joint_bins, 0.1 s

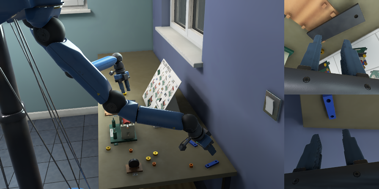R joints 33 32 48 25 -53 -46, 651 -497 106, 57 3 -82, -5 100 0, 39. L joints 14 21 75 16 -93 -85, 579 273 130, 12 -25 -96, 95 30 4, 36. Torso joints 786. Base. Camera -76 -1279 868, 41 81 -42, 89 -46 -3

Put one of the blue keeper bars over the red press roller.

128 128 128 128 128 128 105 136 138 110 132 134 127 98 128 128 128 128
